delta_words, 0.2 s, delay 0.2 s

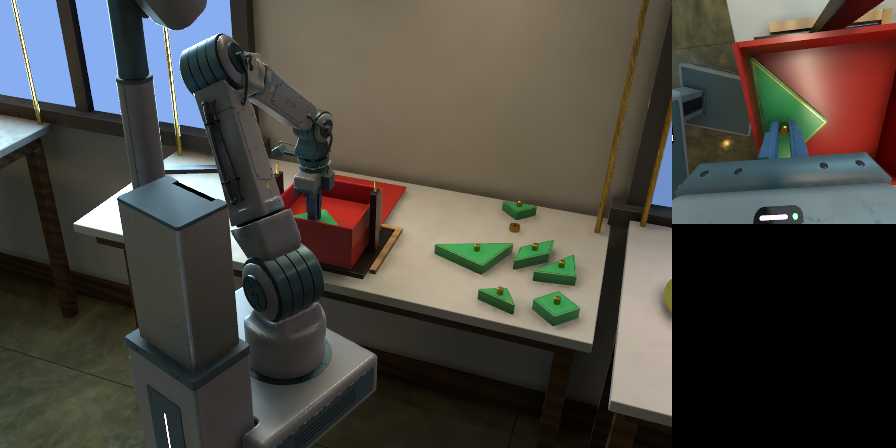R -48 824 1459, 0 100 -1, 38 1 92, 13. Base. Camera 939, 0 50 87, 100 0 0

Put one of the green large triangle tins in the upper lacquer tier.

R down 1 open 15 B500500500
